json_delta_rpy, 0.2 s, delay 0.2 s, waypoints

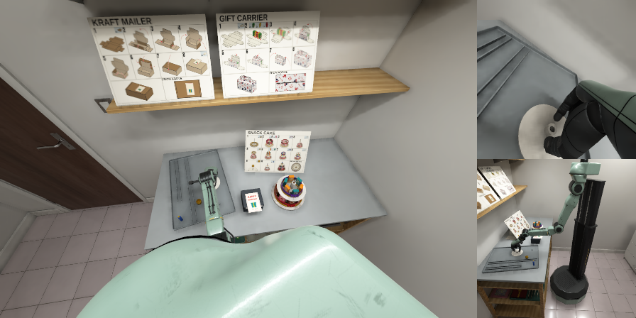R 609 -285 833, 0 0 -100, 76 -65 0, 20, tips 19 29 148, 20 83 150, 8 52 89, -13 49 79. Base. Head -43 52. Camera 85 -51 1761, 45 -42 -79, -68 -73 0

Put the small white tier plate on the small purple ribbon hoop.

{"arm": {"position": {"x": -0.5, "y": 0.1, "z": -6.6}, "rotation": {"roll": -0.3, "pitch": 0.0, "yaw": 0.1}, "thumb": {"thumb_x": -0.2, "thumb_y": 0.4, "thumb_z": 0.1}, "index": {"index_x": -0.3, "index_y": 0.3, "index_z": 0.0}, "middle": {"middle_x": -0.1, "middle_y": -0.1, "middle_z": 0.0}, "ring": {"ring_x": 0.0, "ring_y": -0.4, "ring_z": 0.1}}, "base": {"forward": 0.0, "left": 0.1, "turn_left": -0.1}}
